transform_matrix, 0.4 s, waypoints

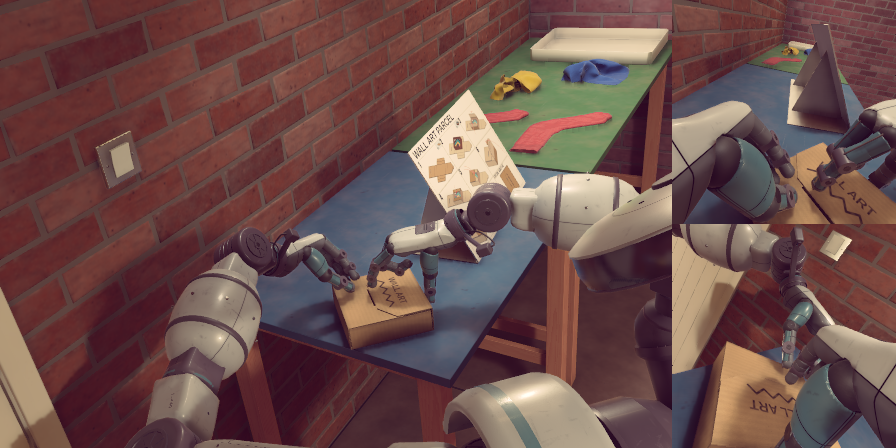R 821 121 64, 14 35 -93, 34 86 38, 73, tips 17 -13 152, 21 107 154, 9 54 93. L 864 211 79, -19 -63 -75, -94 35 -5, 9, tips 21 -43 153, 30 -73 154, 6 -73 154. Base. Camera -302 390 847, 87 -13 -47, -22 -97 -13
right matrix: -0.931 0.337 0.137 0.821 0.364 0.862 0.352 0.121 0.000 0.378 -0.926 0.064; gripper: 0.073; thumb: 0.017 -0.013 0.152; index: 0.021 0.107 0.154; middle: 0.009 0.054 0.093
left matrix: -0.297 -0.935 -0.194 0.864 -0.692 0.350 -0.631 0.211 0.658 -0.053 -0.751 0.079; gripper: 0.009; thumb: 0.021 -0.043 0.153; index: 0.030 -0.073 0.154; middle: 0.006 -0.073 0.154
base: 0.000 0.000 0.000

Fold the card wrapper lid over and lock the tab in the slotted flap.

right matrix: -0.931 0.338 0.136 0.820 0.364 0.862 0.352 0.114 0.002 0.377 -0.926 0.075; gripper: 0.075; thumb: 0.021 -0.007 0.154; index: 0.021 0.122 0.155
left matrix: -0.287 -0.935 -0.208 0.863 -0.692 0.353 -0.629 0.211 0.662 -0.036 -0.749 0.074; gripper: 0.039; thumb: 0.021 -0.030 0.153; index: 0.030 -0.086 0.154; middle: 0.005 -0.099 0.157
